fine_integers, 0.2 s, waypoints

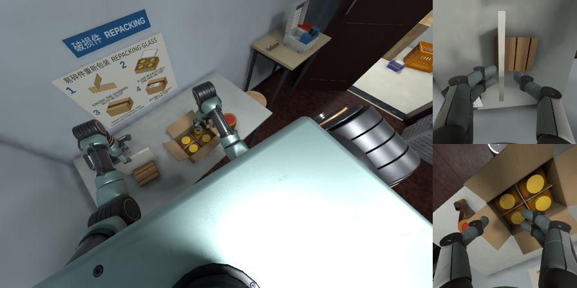R 474 -214 226, 3 1 -100, 35 94 2, 55, tips 0 -37 146, 12 35 146, -12 35 146. L 565 196 186, -1 0 -100, -100 1 1, 29, tips 0 23 146, 12 -22 146, -12 -23 147. Base. Camera 108 -34 860, 36 -24 -90, -54 -84 0
47448,-21382,22595,5536,30679,172,5474,0,-3677,14568,1152,3500,14635,-1152,3515,14611,56468,19572,18638,22093,-22252,-90,2865,0,2344,14560,1152,-2207,14648,-1151,-2255,14656,0,0,0

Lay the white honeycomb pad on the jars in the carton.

47358,-21366,22631,5536,30675,175,5508,0,-3713,14548,1151,3499,14642,-1152,3530,14619,57139,19477,18507,22411,-22033,21,2916,0,2375,14568,1152,-2217,14643,-1151,-2289,14665,2,-7,1
